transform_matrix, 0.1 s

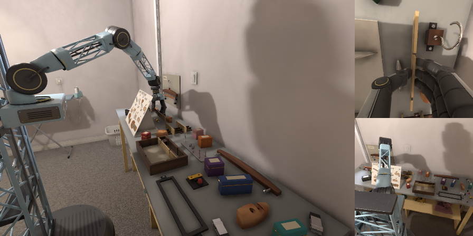R 839 310 67, 13 -2 -99, 99 -11 13, 0, tips 0 -14 176, 30 9 178, 0 10 178, -30 9 178. Camera 251 -1014 463, 48 83 -30, 86 -51 -2
matrix: 0.107 0.986 0.125 0.839 0.994 -0.106 -0.016 0.310 -0.002 0.126 -0.992 0.067; gripper: 0.000; thumb: 0.000 -0.014 0.176; index: 0.030 0.009 0.178; middle: 0.000 0.010 0.178; ring: -0.030 0.009 0.178

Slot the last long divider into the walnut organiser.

matrix: 0.108 0.986 0.124 0.840 0.994 -0.107 -0.016 0.310 -0.002 0.125 -0.992 0.074; thumb: 0.000 0.009 0.164; index: 0.030 -0.004 0.172; middle: 0.000 -0.001 0.173; ring: -0.030 -0.003 0.173
